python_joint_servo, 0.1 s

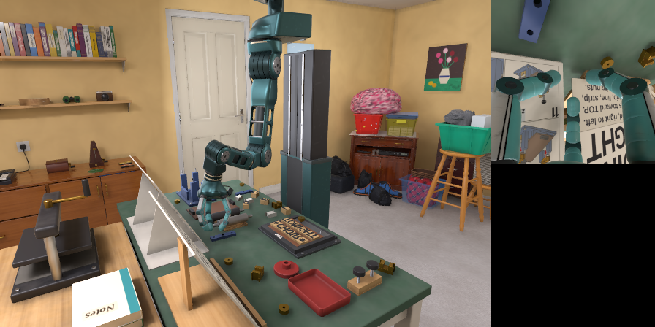R joints -30 4 107 -18 -111 -59, 399 194 79, 20 42 -88, 2 90 44, 37, tips 0 -27 153, 24 14 153, -23 14 153. Torso joints 792. Base. Camera 695 1041 526, -43 -86 -26, -89 45 -3
arm.servo_j([-0.529, 0.078, 1.875, -0.314, -1.945, -1.029])
arm.gripper.move(0.037)
arm.move_thumb(0.000, -0.027, 0.153)
arm.move_index(0.024, 0.014, 0.153)
arm.move_middle(-0.023, 0.014, 0.153)
torso.move(0.792)
base.move(0.000, 0.000, 0.000)

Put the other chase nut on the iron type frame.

arm.servo_j([-0.685, 0.187, 1.717, -0.463, -1.941, -1.149])
arm.move_middle(-0.024, 0.013, 0.152)
